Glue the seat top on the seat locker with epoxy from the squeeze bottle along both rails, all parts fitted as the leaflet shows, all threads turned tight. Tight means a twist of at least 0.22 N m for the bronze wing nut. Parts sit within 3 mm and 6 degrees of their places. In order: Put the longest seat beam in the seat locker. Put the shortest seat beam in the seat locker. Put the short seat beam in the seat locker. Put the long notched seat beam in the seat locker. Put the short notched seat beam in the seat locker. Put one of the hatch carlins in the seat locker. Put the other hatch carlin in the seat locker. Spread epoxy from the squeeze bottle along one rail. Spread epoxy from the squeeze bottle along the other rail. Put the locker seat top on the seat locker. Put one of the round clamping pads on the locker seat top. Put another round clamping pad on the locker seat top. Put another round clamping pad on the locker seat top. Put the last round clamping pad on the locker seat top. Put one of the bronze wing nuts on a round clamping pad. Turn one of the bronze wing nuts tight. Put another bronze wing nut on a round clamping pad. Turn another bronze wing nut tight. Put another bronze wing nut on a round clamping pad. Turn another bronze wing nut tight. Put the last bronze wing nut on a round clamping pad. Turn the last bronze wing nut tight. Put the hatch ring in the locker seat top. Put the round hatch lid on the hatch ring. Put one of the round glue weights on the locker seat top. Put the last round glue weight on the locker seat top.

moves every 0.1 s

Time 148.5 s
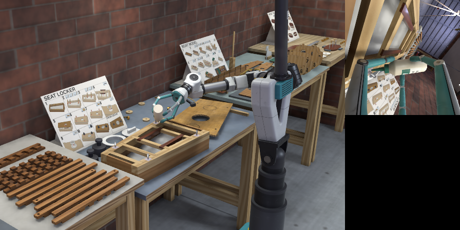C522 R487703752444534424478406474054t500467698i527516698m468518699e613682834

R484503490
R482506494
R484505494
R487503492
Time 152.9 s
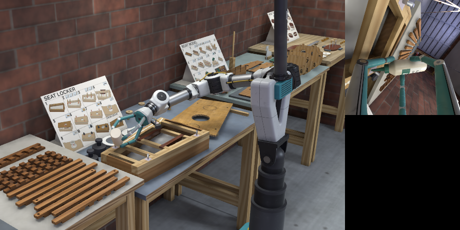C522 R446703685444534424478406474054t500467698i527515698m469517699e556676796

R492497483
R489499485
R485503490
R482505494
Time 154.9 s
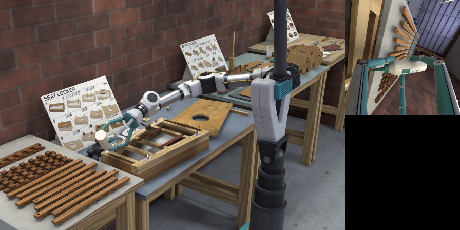C522 R437698666444534425464408485054t500467698i527515699m468517699e545669780

R506497496496502495500
hold
hold
hold
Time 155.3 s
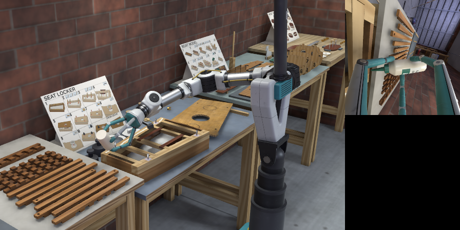C522 R438698665444534425459409489054t500467698i527516699m468517699e545668780

R511498491493504491500
R521496483486508481500
R530495476480512473500
R532495475478514470500
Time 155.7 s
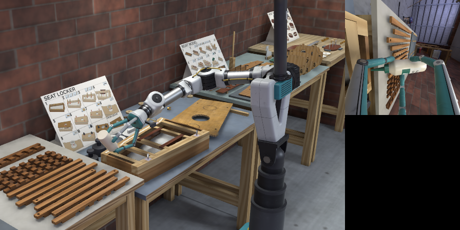C522 R442697662444534424446416502054t500467698i527516699m468517699e545663781

R531497476478514470500
R528500478480512473500
R522506484485509479500e499495500
R514511489491506487500t499506499i495500499m513492497e501508501
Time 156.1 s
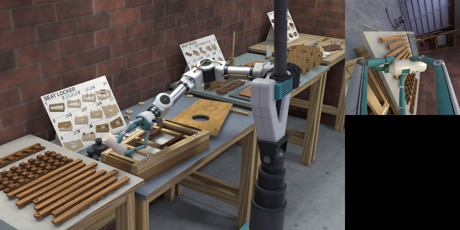C522 R451697655444534424426438527054t500467698i526516699m468517699e544655781

R507512495496503493500e501512501
Re501511501
hold
hold
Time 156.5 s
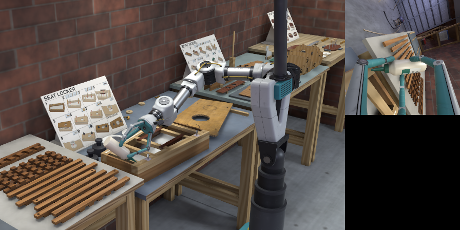C522 R453700654444535425423444531054t500467698i526516699m468517699e544657781

hold
hold
R501503498500500501500
R501507497500499502500
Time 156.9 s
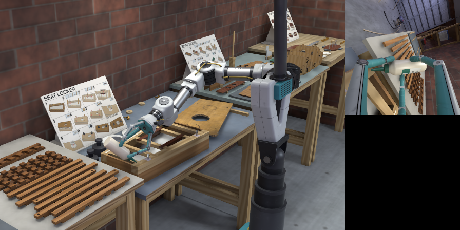C522 R453700654444535425423444531054t500467698i526516699m468517699e544658781

R501508497
R502506498t499506499i496500499m514493497
R506503504
R510501509500500501500
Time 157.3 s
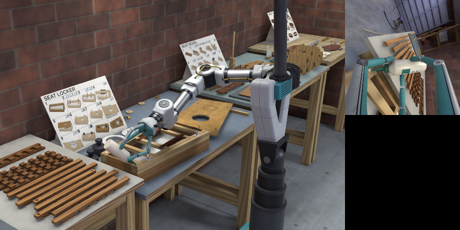C522 R453703653445534424424443530054t500467698i526516699m468517699e544661781

R513500514
R515499516
R515498516t499506499m516490496
R515499516t499511499i492493498m516489496
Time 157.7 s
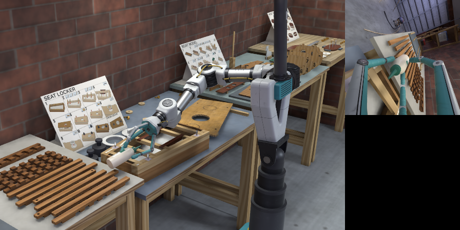C522 R457703658444534424424442530047t500468698i523516698m475516698e547662787

R514499514t500512498
R511499512m510490497
R505495513t500510498m509488497
R500492516i502500501m507487498
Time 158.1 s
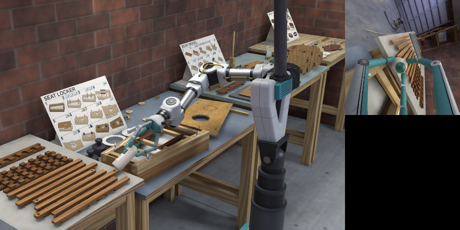C522 R460703662444534424424442530040t500469699i517510696m477517698e549662792

R499492518
R503494518i498499500m510488497
R508497516
R512499513
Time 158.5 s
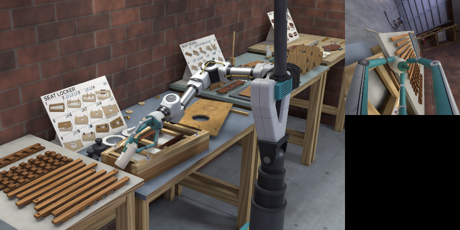C522 R461701668444534424424442530040t500469699i516509697m474515699e552660796

R515503509
R516506506
R516506506t500510498i502501500m510488496
R515503508
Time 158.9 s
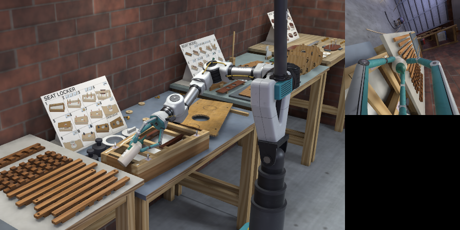C522 R465703671444533424424442530040t500469699i516510697m474516699e555662800

R515501510i498499499m511489496
R516500512
R518500513
R520499513i502501501m509488497
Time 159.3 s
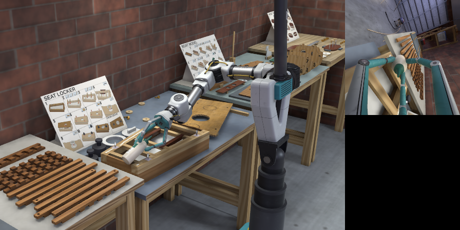C522 R470703675444533424424442530039t500470699i516509696m475516699e558662804

R520499514
R519499515i499499500
R519499517
R518499518
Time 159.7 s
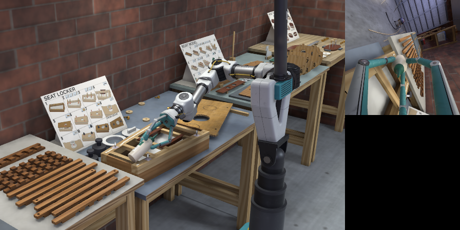C522 R476703680444533424424442530040t500470699i516509697m475516699e563662810

R518500518
R518500518i501501500m508487497
R518500518
R518499518i499499500m509488497
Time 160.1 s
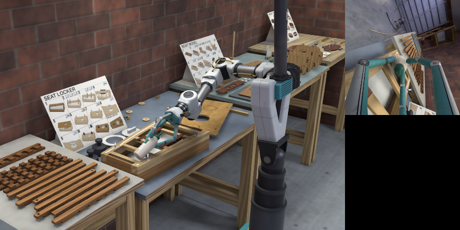C522 R481703686444533424424442530040t500470699i516510697m474515699e568662816

R518499518
R518499518
R518499518
R518499518i501501500m509488497
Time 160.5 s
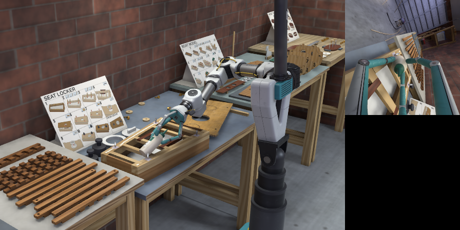C522 R486703692444533424424442530040t500470699i516509697m474515699e575662821

R518499518
R518499518t500509498i499500499
R518499518
R518499519
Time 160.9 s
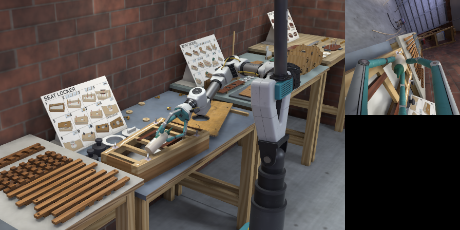C522 R492703698444533424424442530040t500469699i515509696m474515699e582662826

R518500518
R518500518
R518500517
R518499518
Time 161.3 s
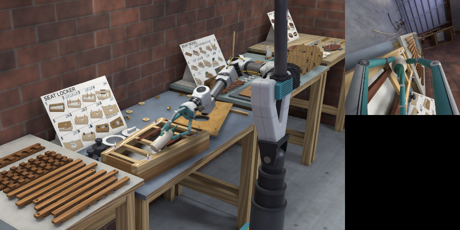C522 R497703704444533424424442530040t500469699i515509696m474515699e590662830

R518499518
R518499518
R518499518
R518499518
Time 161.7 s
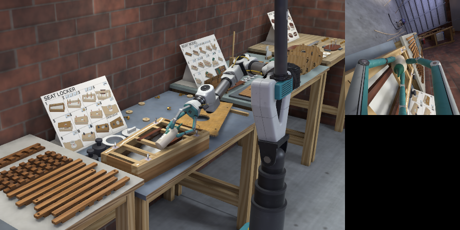C522 R503703710444533424424442530040t500469699i515509696m474515699e598662834

R517499518
R518499518
R517499518
R518499518
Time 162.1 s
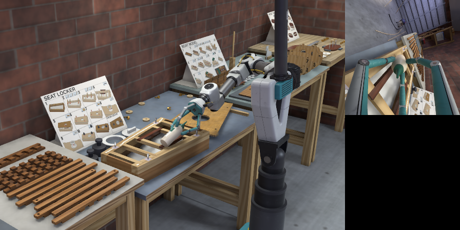C522 R508703716444533424424442530040t500469699i515509696m474515699e606661837

R518499518
R517499518
R515499515
R511498512
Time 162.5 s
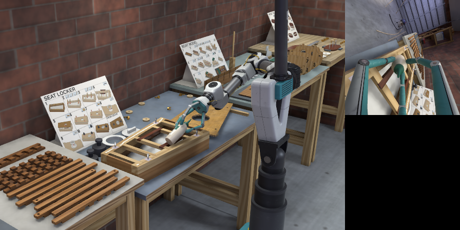C522 R513703722444533424424442530040t500469699i515509696m474515699e615661839

R505495513
R499493515
R498493517
R501494517e518498502
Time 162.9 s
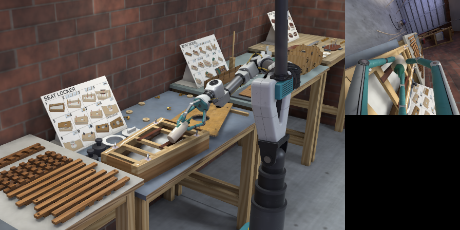C522 R514702727444533424424442530040t500469699i515509696m473515699e620659840

R507496515i501500501e521499502
R512499513e524502502
R515503510i499499500e525504502
R517506507e525506501
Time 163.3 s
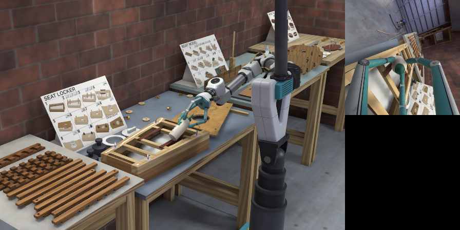C522 R517701732444533424424442530040t500469699i516509697m473515699e626659841

R516505506e523506500
R514503507
R514501509
R514500511
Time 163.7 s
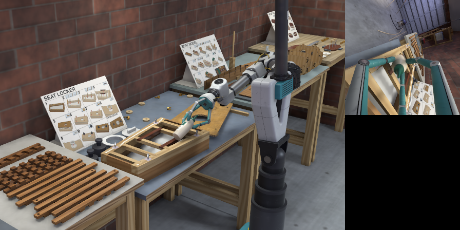C522 R521703734444533424424442530040t500469699i515509697m473515699e632660841

R515499511
R515499510
R515499509
R514498508
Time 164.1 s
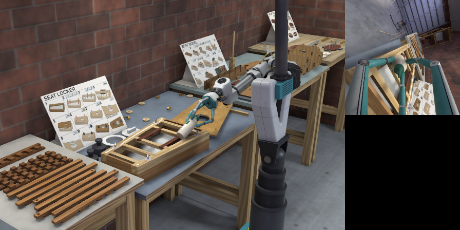C522 R526703738444533424424442530040t500469699i515509697m473515699e639659841

R511495505
R507490502
R503481499
R501475499
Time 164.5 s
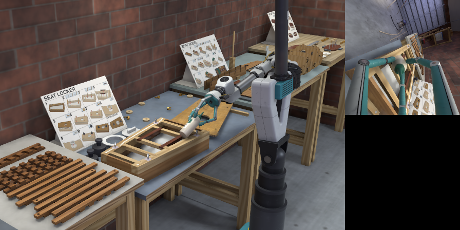C522 R528701739444533424424442530040t500469699i515509697m473515699e643658841

R500477499
hold
hold
hold
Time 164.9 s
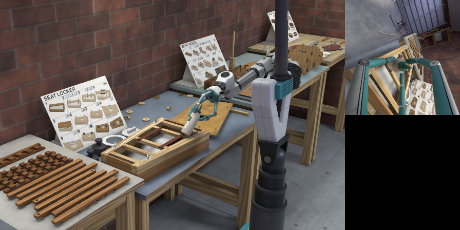C522 R528696740444534424424442530040t500469699i515509697m473514699e643654841

hold
hold
hold
R500494498
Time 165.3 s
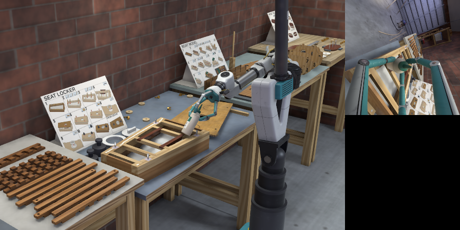C522 R528696740444534424424442530040t500469699i515509697m472514699e643654841

R500490498
R500483498
R501479498
R501476499
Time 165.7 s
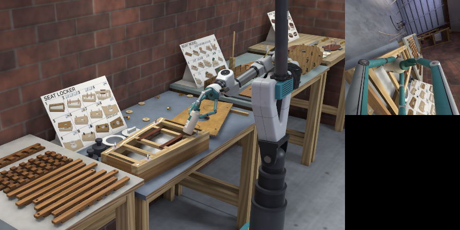C522 R528692739444534424424442530040t500469699i515509697m472514699e643652841

R500476499
R500479499m512491496
R500483498
Re504500499
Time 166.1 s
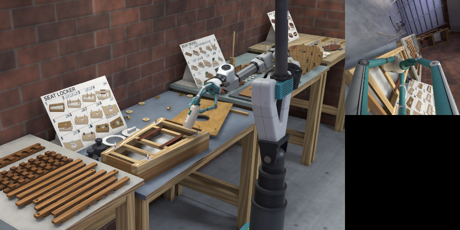C522 R528686740444534424424442530040t500470699i515509697m472514699e644648841

hold
hold
R500498499
hold
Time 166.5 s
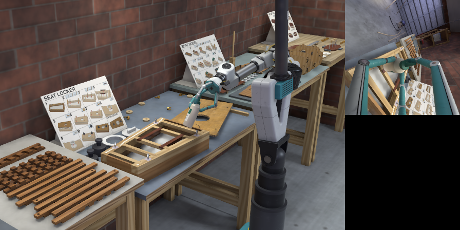C522 R528684739444534424424442530040t500470699i515509697m472514699e644648841

hold
R494496506501500499500i500499500m512492497
R486493514502501497500
R475492525503501495500
R466493532504501493500
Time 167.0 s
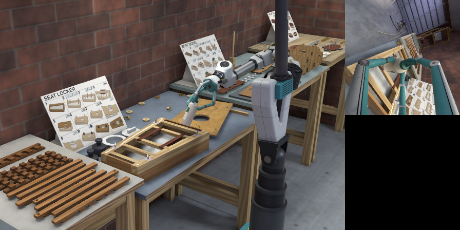C522 R525684743445536425423444530040t500470698i516509697m473515699e642645841

R461494538504502492500
R459494540505502492500
R459495541505502492500
R459496542505502492500
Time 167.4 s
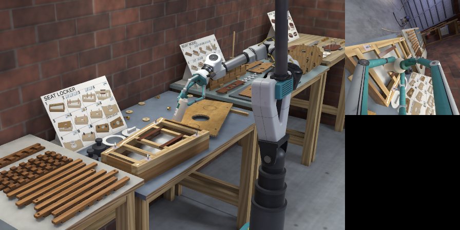C522 R513683755447544427419449528040t500470698i516509697m473515699e634638841

R458496542505503492500t500508499i498499499
R458496542505503492500
R458496541505503492500
R458497541505503492500
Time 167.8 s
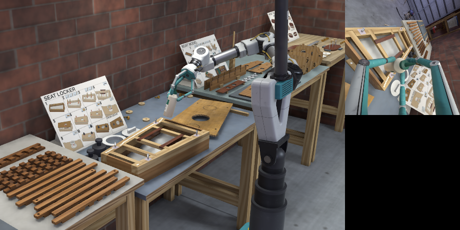C522 R500683769450552431415455528040t500470699i515508697m473515699e623632839

R458499541505503492500
R459501541506503492500
R459504541506503492500
R460509540506503491500
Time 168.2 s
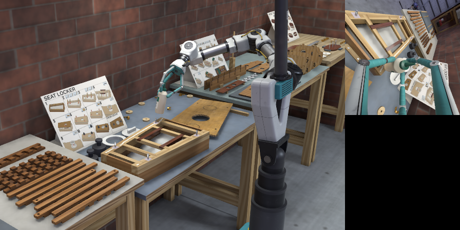C522 R487684782453560435412461528040t500470699i515508696m473515699e611628836

R462517537506504491500
R465525534506504491500
R470534529506504492500
R475541524506504493500
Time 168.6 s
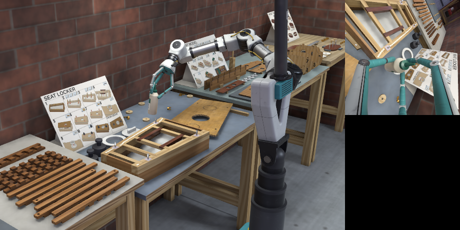C522 R476692794457568440410468529040t500470699i515508696m473515699e597628832

R481543518505503494500
R487543512504502496500
R492536507
R496529503502501499500
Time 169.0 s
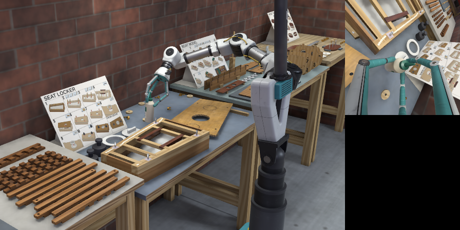C522 R471705799460572444409472530040t500470699i515508696m473515699e589634829

R499518500
hold
hold
hold
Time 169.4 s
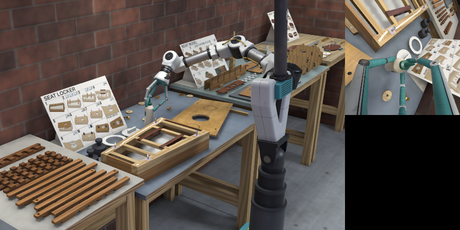C522 R471710800460573445409472530040t500470699i515508696m473515699e588636829

hold
hold
R500502499501500498500t500509498i499499499m510490496
R500506499501500497500
R500510499501500495500
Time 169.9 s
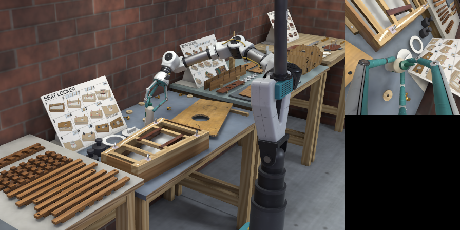C522 R471712800461574445408474530040t500470699i515508696m473515699e587636829

R500511498501500495500
hold
R500503498
hold
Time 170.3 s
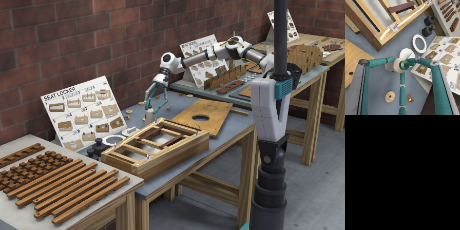C522 R471715800464576446407477530040t500470699i515508696m473515699e585637827

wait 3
R501499499
R501501499501500500500
R501503500
R500504500
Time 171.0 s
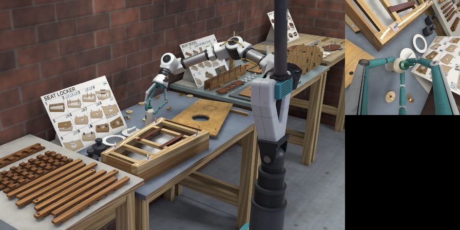C522 R471715800464576446407477530040t500470699i515508696m473515699e585637827

R500504499
R500502499
hold
R501498499
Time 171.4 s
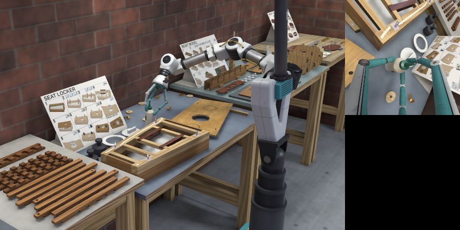C522 R471716800464576446407477530040t500470699i516508696m474515699e584638827

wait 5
Rt500506499i499500500m506493499
Rt500501500m501498500
Rt500499500i501500500m499500500
Rt500498500i502501500m499500500
Rt500498500m499501500
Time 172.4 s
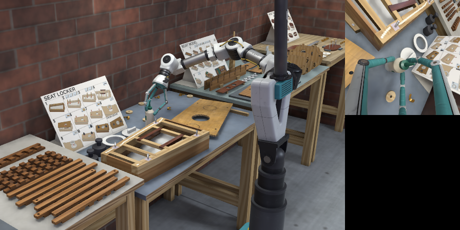C522 R471716800464576446407477530044t500467699i517509696m472517699e584638827

Rt500498500i503502500m498501500
Rt500495500i509505501m495503500
Rt500496500i512507502
Ri510507502m498501500
Ri506504502
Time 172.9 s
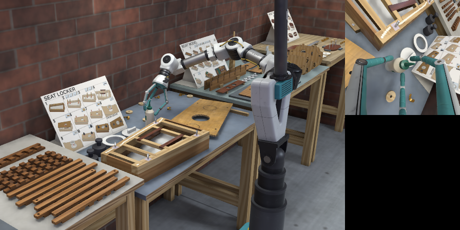C522 R471716800464576446407477530059t500463699i529516698m468519699e584638827

Rt500496500i506504501m497501500
Rt500491500i510506501m492504500
Rt500491500
hold
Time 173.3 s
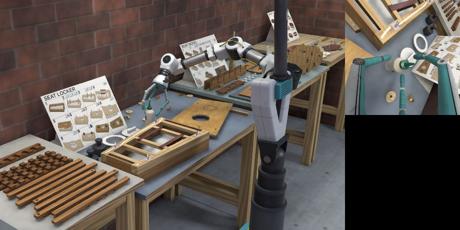C522 R471716800464576446407477530077t500455699i539523699m461522699e584638827

hold
hold
Rt500497500i503502500m496502500
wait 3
R501497499t500497500i503501500m498501500
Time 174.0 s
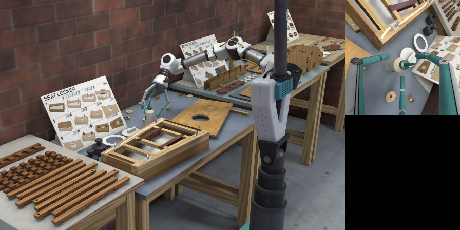C522 R471716800464576446407477530087t500450699i543525699m457525699e584638827

R502494501
R504489503i502501500
R507481507
R509474511
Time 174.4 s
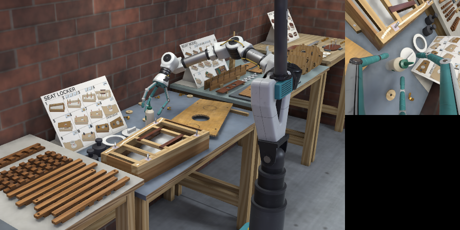C522 R472714801464576446407477530091t500448699i545526699m455526699e585637828

R511469514
R512467515
R511466515
R511467515
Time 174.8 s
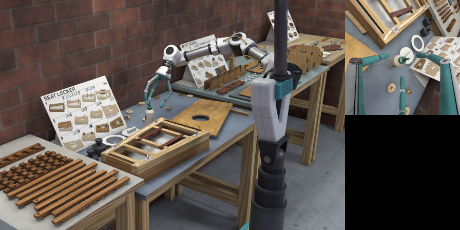C522 R475705806464576446407477530091t500448699i545526699m455526699e589632829

R511467514
R511470513
R509474511
R507480508
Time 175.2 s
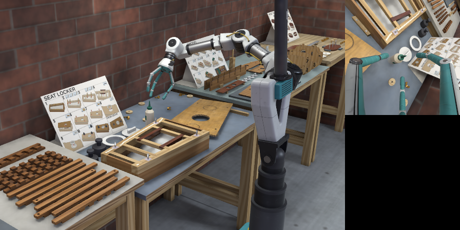C522 R478695811464576446407477530091t500448699i545526699m455526699e592628830

R505487505
hold
hold
hold
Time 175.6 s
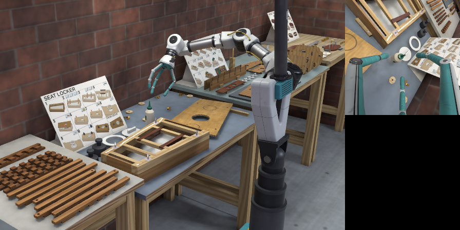C522 R479692812464576446407477530091t500448699i545526699m455526699e593627830

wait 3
R500499497
hold
hold
R500498498
hold
hold
